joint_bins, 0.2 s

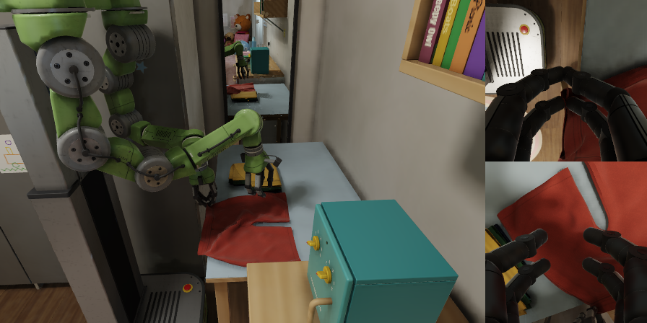R joints -29 -8 46 70 137 121 -70, 487 18 889, 17 7 -98, -53 -83 -15, 36, tips 18 -26 147, 18 26 147, -18 26 147, -18 -26 147. L joints -28 -45 37 99 144 105 -5, 285 104 782, 11 0 -99, 99 0 11, 0, tips 19 1 146, 18 -8 147, -18 -7 147, -18 8 147. Torso joints 763. Base. Camera 401 -803 1444, 2 88 -48, 100 -4 -2

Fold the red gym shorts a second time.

125 150 116 114 134 115 144 72 128 128 128 128 128 128 128 128 128 128 128 128 128 128 128 128 128 128 128 0 128 128 128 128 128 128 128 128 128 128 128 128 128 128 128 128
